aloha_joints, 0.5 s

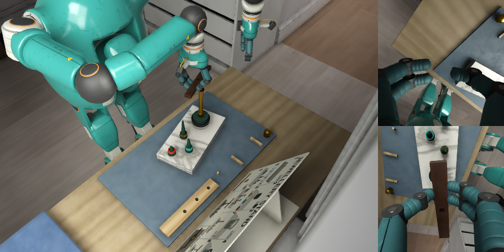R joints 105 25 -67 92 96 -96 -106, 390 77 254, -2 1 -100, -96 -28 1, 16, tips 0 -17 145, 12 16 146, -12 16 146. L joints 86 92 -71 117 -80 83 -5, 401 340 223, 1 0 -100, 65 -76 0, 26, tips 0 22 129, 12 -21 130, -12 -21 131. Torso joints 469. Base. Camera 915 -479 980, -45 45 -77, 73 69 -2
[1.505, 1.609, -1.244, 2.042, -1.395, 1.453, -0.080, 0.20, 0.000, 0.022, 0.129, 0.012, -0.021, 0.130, -0.012, -0.021, 0.131, 1.828, 0.430, -1.171, 1.610, 1.669, -1.667, -1.858, 0.13, 0.000, -0.017, 0.145, 0.012, 0.016, 0.146, -0.012, 0.016, 0.146, 0.469, 0.000, 0.000, 0.000]

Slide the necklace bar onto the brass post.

[1.505, 1.609, -1.244, 2.042, -1.395, 1.453, -0.080, 0.20, 0.000, 0.021, 0.129, 0.012, -0.021, 0.131, -0.012, -0.021, 0.131, 1.814, 0.427, -1.163, 1.556, 1.677, -1.662, -1.911, 0.01, 0.000, 0.001, 0.137, 0.012, 0.000, 0.140, -0.012, 0.000, 0.140, 0.469, 0.000, 0.000, 0.000]
